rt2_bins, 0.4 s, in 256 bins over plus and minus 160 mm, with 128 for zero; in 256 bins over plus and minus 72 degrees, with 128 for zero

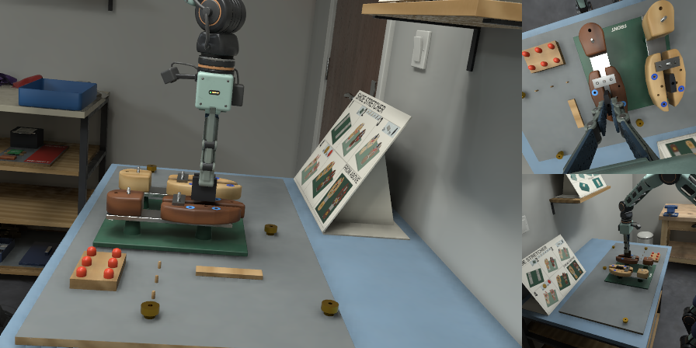R 552 -93 947, 0 0 -100, -1 100 0, 11. Base. Camera 544 -1156 1229, 10 96 -25, 99 -7 10

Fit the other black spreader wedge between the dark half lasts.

0 129 129 123 129 128 128 254 128 128 128
